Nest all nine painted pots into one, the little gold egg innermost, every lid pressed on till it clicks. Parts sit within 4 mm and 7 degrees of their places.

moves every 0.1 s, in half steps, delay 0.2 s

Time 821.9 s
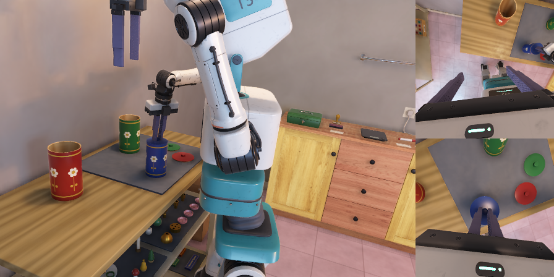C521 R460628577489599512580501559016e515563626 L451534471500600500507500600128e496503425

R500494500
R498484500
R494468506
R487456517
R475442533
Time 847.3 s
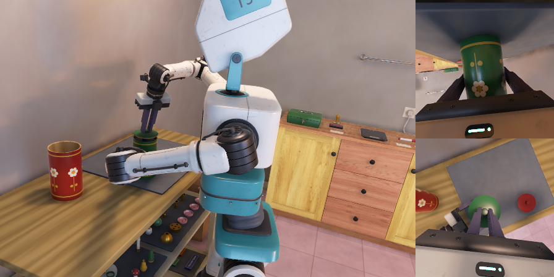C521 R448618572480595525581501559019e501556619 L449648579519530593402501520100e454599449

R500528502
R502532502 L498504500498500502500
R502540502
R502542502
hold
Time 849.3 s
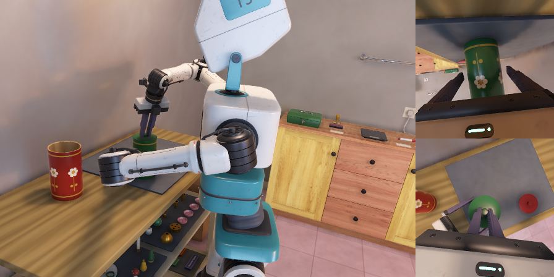C521 R447622572480594527581501559019e499557619 L447646569518532593402499519128e451597441

L491470414490508500500e489432436
L491468412486510503500e494416440
L492462410484512505500e498408448
Re502496500 L494460408480514505500
L494456406476516505500
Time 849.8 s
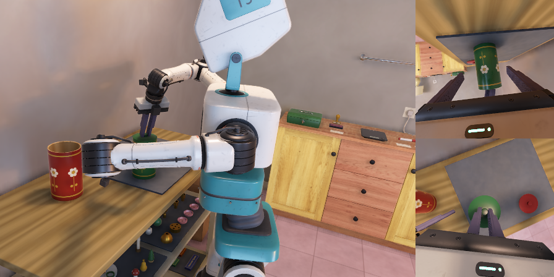C521 R447622572479594527581501559019e499557619 L444638545523540589403499525128e448581422

L496454404476518507500
L496452402476518509500
L496452402474518509500
R498494500 L494452402474518509500e535416479
R498486500 L494452402474518511500e537426479
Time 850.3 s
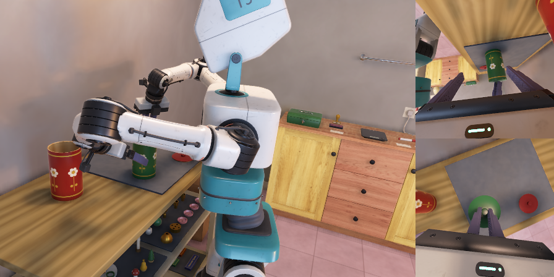C521 R447622572479594527581501559019e499557619 L442625519531559575408499539128e452556410

R496472490500496500500 L494448402476520513500e535448471
R491460478500490500500 L496444404476522513500e533456475
R480446459500482502500 L496438408474524513500e531462479
R472436443500478502500 L499434414475524515500e529466483
R465430431500476502500 L499432420477526517500
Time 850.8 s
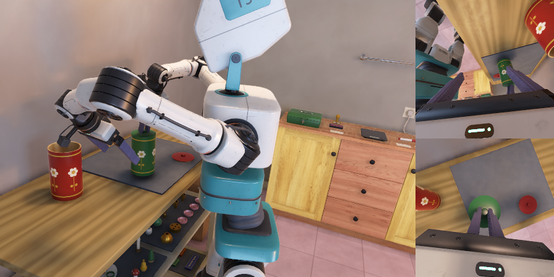C521 R446616569478594526577501563019e498554618 L441611493535577554416499554128e462538402

R459426428500474502500 L499428424479526517500
R453424430500472502500 L501428430479528517500
R449424434500472500500 L501426436481528517500
R445424436500472502500e470462445 L502426438483528519500e534460505
R444424440500472502500e474464445 L499426436483528521500
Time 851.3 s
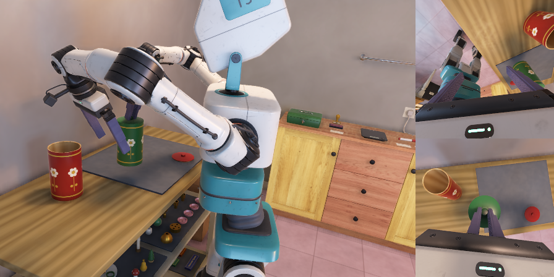C521 R435597551473594520560501580019e487544606 L441592473531590529432500573128e471529398

R438426444500472502500e472470443 L502426438483526521500
R432430447500474502500e472476441 L500426440485526521500
R422438451500474504500e470482437 L498430442487526521500
R414448453500472504500e469488435 L498434446489524518500
R404462460500472502500e467496431 L500450458491518514500
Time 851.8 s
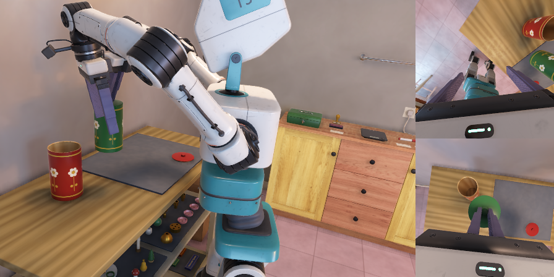C521 R417577535469594512537500593019e478535590 L440572456517598510452499588128e480520397

R399474466500474502500e467504425 L501468474494512510500
R399486474500476504500e469510425 L500486488
R407496482500476504500e473514429
R430506493500482504500e480514449
R456516498500490502500
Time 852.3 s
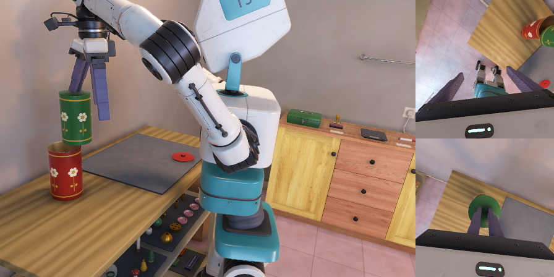C521 R392570526467594503513501599019e469534569 L440562448508600503463500593128e486517395

R480514501500496502500
R494510500
R500504502
R500502502500500500500
hold
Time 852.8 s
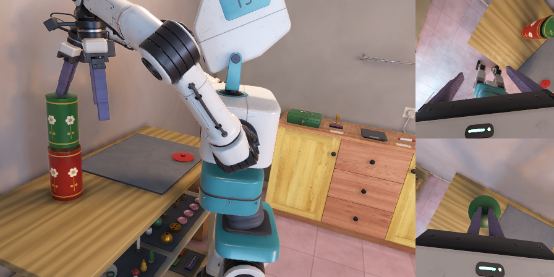C521 R383573525466594501506501600019e465538562 L440562448508600503463500593128e486517395

hold
hold
R502506498
R502516496
R502528498
R502536498500500498500
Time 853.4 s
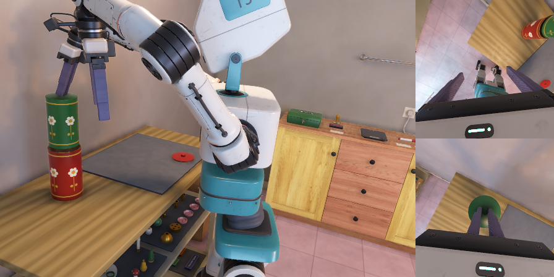C521 R383574525466594501506501600019e465538562 L440562448508600503463500593128e486517395

R500552500
R500568500
R502578502
R502578502
R500578500
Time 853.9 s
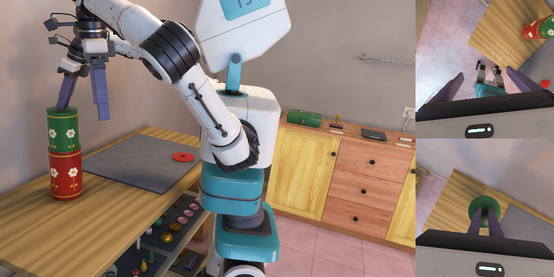C521 R383587524467594501506501600019e464544568 L440562448508600503463500593128e486517395

R500578498
R502578500
R502576500
R502568502
R500554500
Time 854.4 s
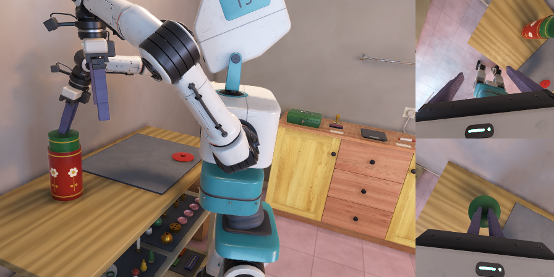C521 R383609524467594501506501600019e462554574 L440562448508600503463500593128e486517395

R500536500
R500522500500500500510
R502508500500500500507
R502500500
hold
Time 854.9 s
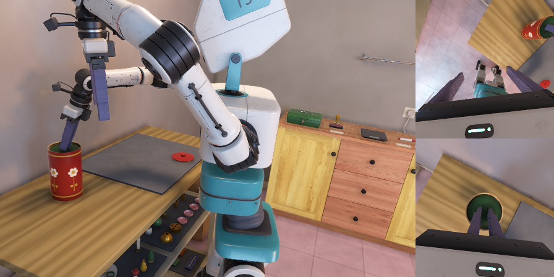C521 R383623525467594501506501600019e461560575 L440562448508600503463500593128e486517395

hold
hold
hold
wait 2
R500482500
R502462502502500500500
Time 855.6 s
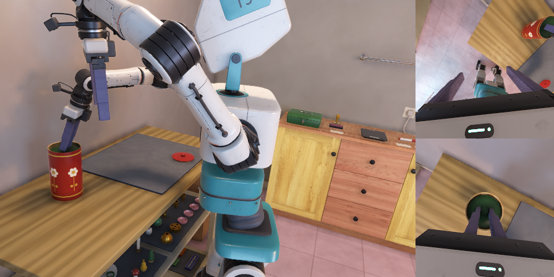C521 R384623525467594501506501600026e461560575 L440562448508600503463500593128e486517395

R514446507502508500500
R533444515500516500512
R559458532500522500500
R584478547500526498500e537470565
R596498556500528496500
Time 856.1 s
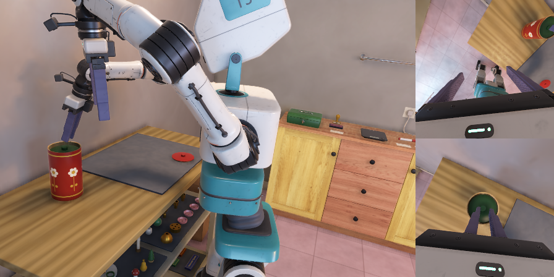C521 R387613526467594503511500599026e462555577 L440562448508600503463500593128e486517395

R596512558500528496500
R592522560500528496500
R591528562500528496500
R589534563500528496500
R589538565500530496500
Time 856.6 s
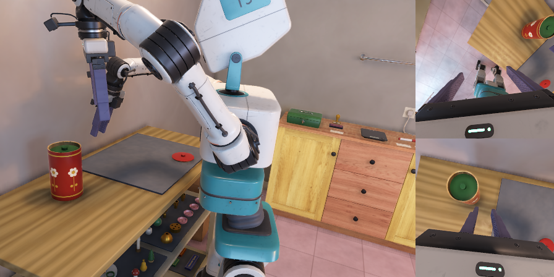C521 R411612540470595511536501593038e474551595 L440562448508600503463500593128e486517395

R585540567500530496500
R583538569500528496500e558518556
R581538571500528496500e564518554
R579538573498528498500
R575538575498528498500
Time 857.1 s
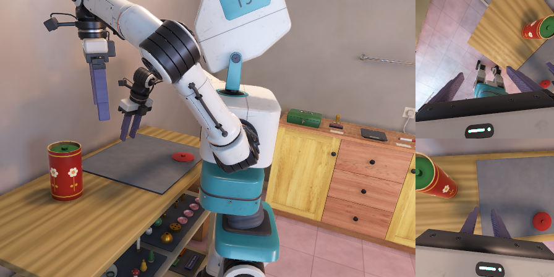C521 R435622558475595518559500580038e488555611 L440562448508600503463500593128e486517395

R573538577500528496500
R571538577500528496500
R569536579500528498500
R567536581500528498500
R565536583500528498500
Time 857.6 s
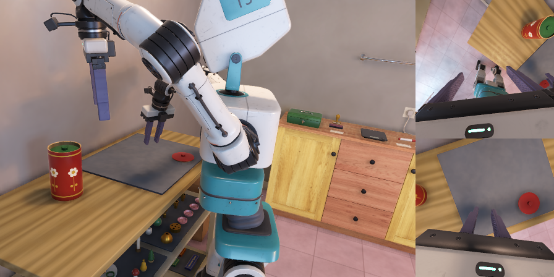C521 R455632578482596522578501562038e511565625 L440562448508600503463500593128e486517395

R563536584500528498500
R559536586500528498500
R557536588500528498500
R556536590500528498500e595536480
R552542588500528498500
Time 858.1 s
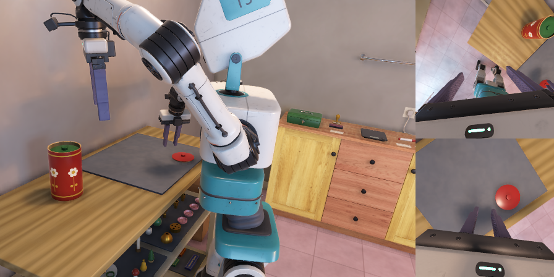C521 R473642601489596525592500539038e541576628 L440562448508600503463500593128e486517395

R545548580498528500500
R532554557500522500500
R517550531500516500500
R506536512
R500518504
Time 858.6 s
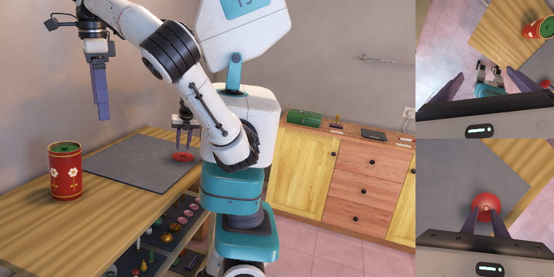C521 R486655622496597525599500515038e561582623 L440562448508600503463500593128e486516395

R498506500
hold
hold
R498514500
R498526498500502500462e490506502
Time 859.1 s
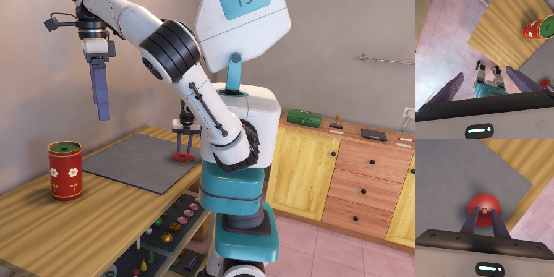C521 R487660624497597525599500512038e561582623 L440562448508600503463500593128e486516395

R500522500e494504502
hold
hold
hold
hold
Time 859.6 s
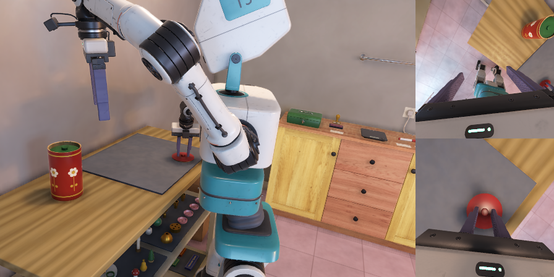C521 R486664624497597525599500511029e560582624 L440562448508600503463500593128e486517395

hold
hold
R498486496500498500500
R492472492
R475462475500496500500
R454458458500492500500
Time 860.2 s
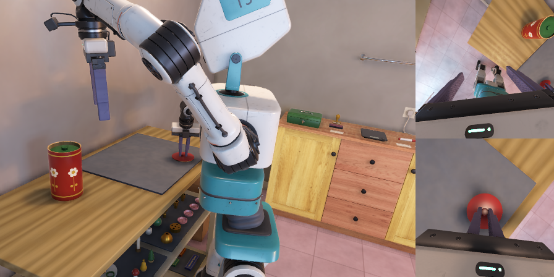C521 R486663624497597525599500512018e560582624 L440562448508600503463500593128e486517395

R440458442502490500500
R433458435500490500500
R431458433500490500500
R429460431498490500500
R429460431498490500500
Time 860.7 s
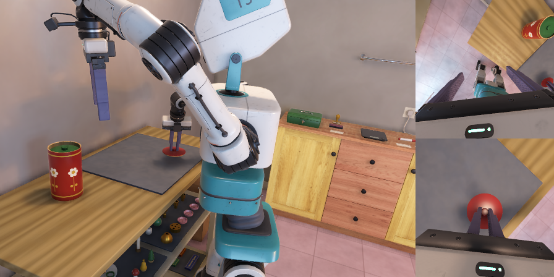C521 R474651612495597526598500519018e544578628 L440562448508600503463500593128e486517395

R429460431500490500500e393458486
R429460431500490500500e397450478
R429460433500488500500
R431460433498488502500
R431460431498490502500
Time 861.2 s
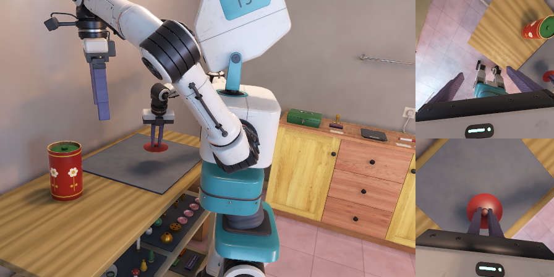C521 R454640593493597525596499528018e514567626 L440562448508600503463500593128e486517395

R429460431500490500500
R429460431500490500500
R429460431500488502500
R429460431498488502500
R429460433498490502500
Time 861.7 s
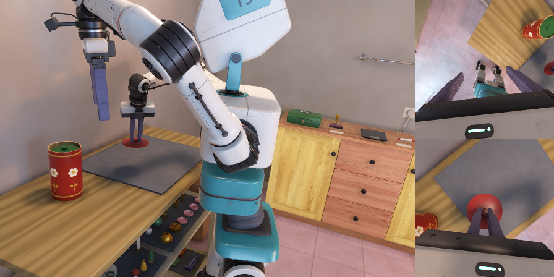C521 R435629574491597524593499537018e491557614 L440562448508600503463500593128e486517395

R429460433500490502500e445474432
R429462431500488502500e447474426
R429464429500488502500
R427470429500490500500
R425474429500490502500
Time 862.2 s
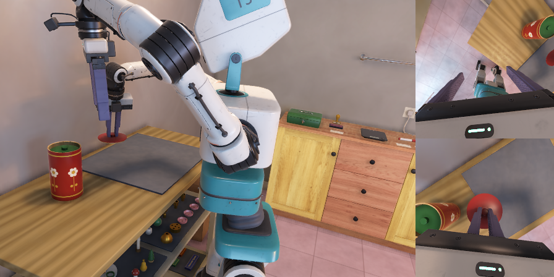C521 R415619556488597523589500546018e474551596 L440562448508600503463500593128e486517395

R425478427500490502500
R425484429500488502500
R427490431500488502500
R431496435500490504500
R448508452500494504500
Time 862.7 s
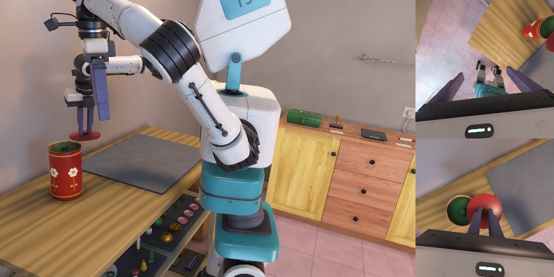C521 R395612536487597522584499555018e461550570 L440562448508600503463500593128e486516395

R467518471500496502500
R484518491
R494514498500498502500
hold
hold
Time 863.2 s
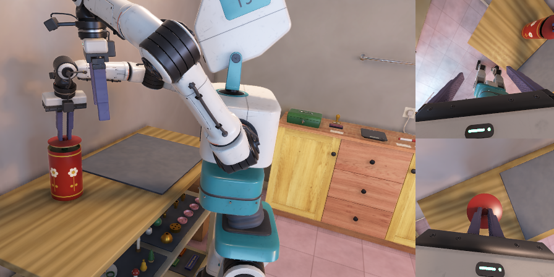C521 R384614525485597521580499560018e458555550 L440562448508600503463500593128e486516395

hold
R498512500
R498522500
R498530500
R500532500
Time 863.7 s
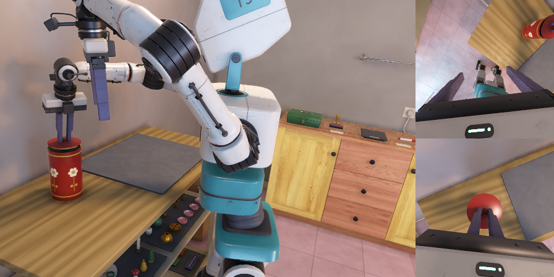C521 R383616525484597521580500560018e457556550 L440562448508600503463500593128e486516395

R502536500
R502548502
R502550502
hold
hold
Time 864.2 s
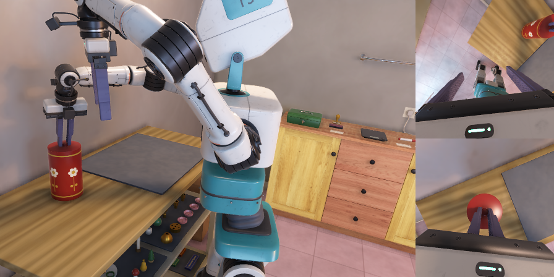C521 R383619525482596522580502560018e457558552 L441562448508600503463500593128e486516395

hold
R502526500498500496500
R500506500500498500500
R500496500
R500492500
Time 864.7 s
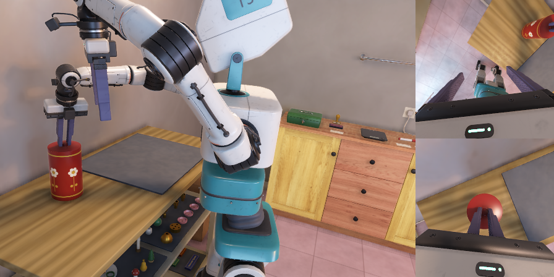C521 R383619525481596521580502560018e457557553 L441562448508600503463500593128e486517395

hold
hold
hold
hold
R500498500
R500502500500500500512
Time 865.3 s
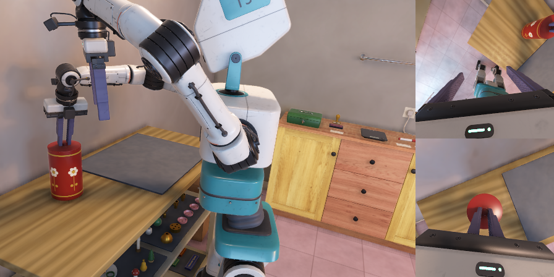C521 R383619525482596521580502560018e457557553 L440562448508600503463500593128e486516395

R502502500
R502500500
hold
R500500500500500500530
R500486500
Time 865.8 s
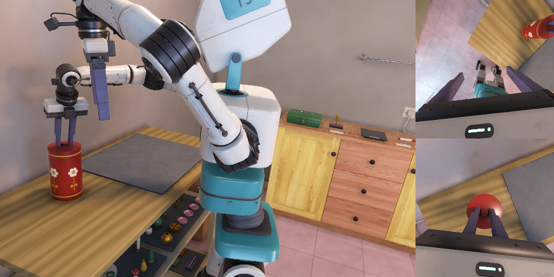C521 R383619525481596521580502560030e457557553 L440562448508600503463500593128e486516395

R504466502
R518446509
R537440519
R557452532
R574472541
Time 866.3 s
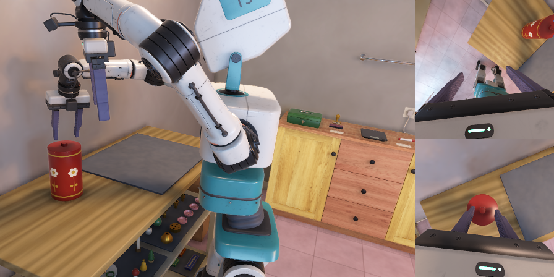C521 R386610526481596521580502560060e458553555 L440562448508600503463500593128e486516395

R578482543
R574484539e533476573
R555488530
R535494517
R514500507
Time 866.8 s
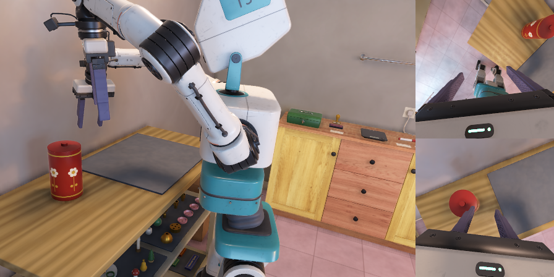C521 R405603536480596521579503561060e466545577 L440562448508600503463500593128e486517395

hold
hold
R500500500
hold
hold
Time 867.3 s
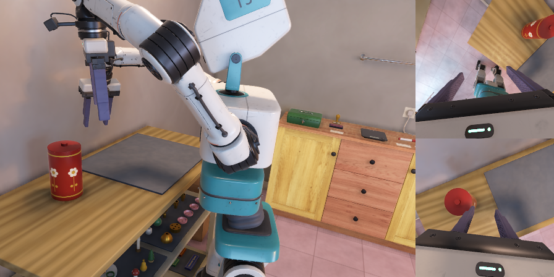C521 R408603537481596521580502560060e468544581 L440562448508600503463500593128e486517395

hold
hold
hold
hold
hold
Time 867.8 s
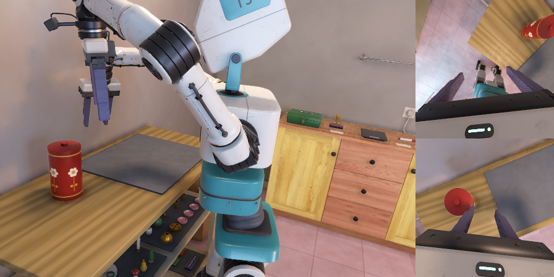C521 R408603537481596521580502560060e468544581 L440562448508600503463500593128e486517395

hold
hold
hold
hold
hold
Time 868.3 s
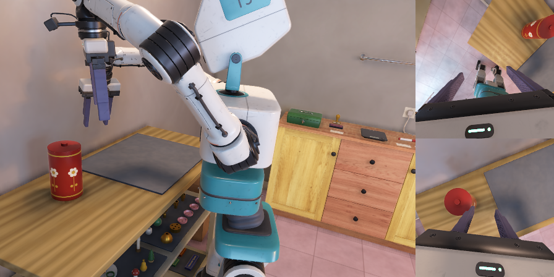C521 R408603537481596521580502560060e468544581 L440562448508600503463500593128e486517395

done
